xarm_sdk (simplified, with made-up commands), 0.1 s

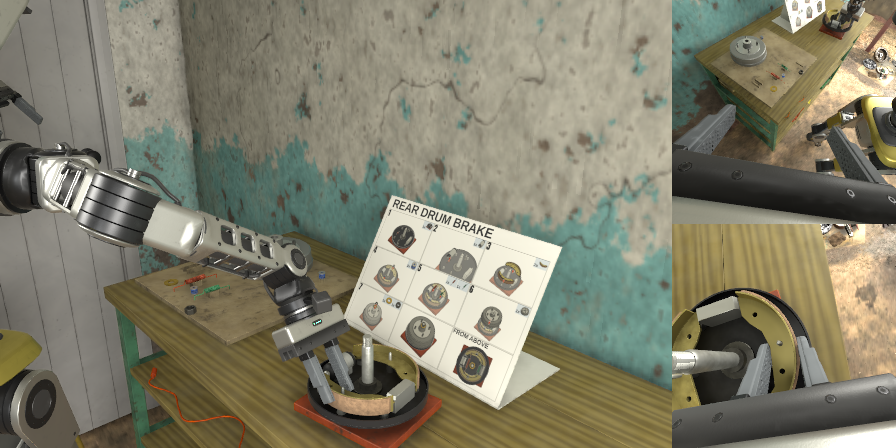R -30 -686 70, -32 -45 -83, -82 58 0, 31. L 411 123 389, -7 -77 -64, -98 16 -9, 110. Base. Camera -826 -841 631, 93 17 -34, 18 -98 -2
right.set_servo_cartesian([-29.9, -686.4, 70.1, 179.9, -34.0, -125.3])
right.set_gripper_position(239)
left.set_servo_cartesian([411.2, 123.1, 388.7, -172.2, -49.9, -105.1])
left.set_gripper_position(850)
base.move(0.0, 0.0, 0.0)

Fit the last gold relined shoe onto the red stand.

right.set_servo_cartesian([-29.9, -686.4, 70.3, 179.9, -34.0, -125.3])
right.set_gripper_position(324)
left.set_servo_cartesian([410.8, 123.3, 388.9, -172.2, -49.9, -105.2])
